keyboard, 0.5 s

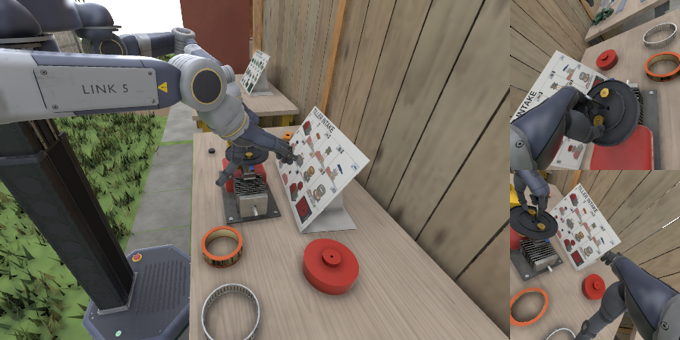R 1 282 406, 0 100 1, 80 0 60, 96, tips 15 -34 109, 22 127 109, 4 127 111, -12 128 107, -30 123 86. L -31 380 739, 0 100 0, -77 0 64, 12, tips 15 -28 125, 15 -68 126, 6 -44 74, -10 -40 66, -21 -39 60. Base. Camera 606, 1 56 83, 100 -1 0

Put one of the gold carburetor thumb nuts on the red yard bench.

R> thumb 0 1 0 index -1 -2 2 L> x12 thumb 0 -6 -2 index 0 8 -2 middle 0 0 -4 ring 0 0 -4 little 0 0 -3
